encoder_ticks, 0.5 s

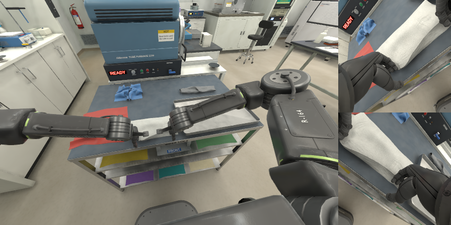R joints 98 37 -115 126 56 -71 98, 428 -89 19, -19 0 -98, 98 0 -19, 32, tips 12 16 104, 18 60 105, 3 63 105, -11 63 102, -23 65 92. L joints 98 36 -115 126 56 -71 98, 428 86 19, -20 0 -98, -98 1 20, 32, tips 13 -16 104, 17 -59 106, 3 -63 105, -11 -63 102, -23 -65 92. Torso joints 611. Base. Camera 133 -16 502, 68 -13 -72, -19 -98 0
3167,2468,734,3482,2682,1240,3164,32,12,16,104,18,60,105,3,63,105,-11,63,102,-23,65,92,3167,2462,735,3481,2683,1241,3162,32,13,-16,104,17,-59,106,3,-63,105,-11,-63,102,-23,-65,92,611,0,0,2048

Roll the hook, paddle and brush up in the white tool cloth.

3207,2475,734,3462,2677,1252,3142,49,13,7,104,18,71,105,3,71,105,-11,72,102,-23,73,92,3213,2482,727,3465,2679,1262,3134,49,12,-8,104,18,-71,105,3,-71,105,-11,-71,102,-23,-71,91,615,0,0,2048
